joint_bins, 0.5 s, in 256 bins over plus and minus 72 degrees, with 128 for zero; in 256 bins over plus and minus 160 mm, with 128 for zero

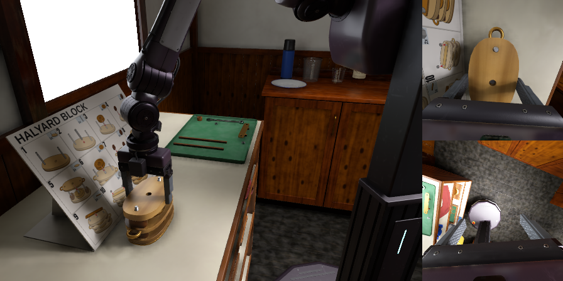R joints 137 34 -123 108 -75 35 157, 457 -165 1242, 0 0 -100, 0 -100 0, 110. L joints 41 120 -132 89 -3 24 44, -69 652 946, 1 0 -100, -43 -90 0, 91. Torso joints 880. Base. Camera -689 613 1371, 89 -16 -42, -18 -98 0

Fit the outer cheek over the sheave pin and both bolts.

128 128 128 128 128 128 128 255 129 127 126 127 129 128 129 189 128 128 128 128
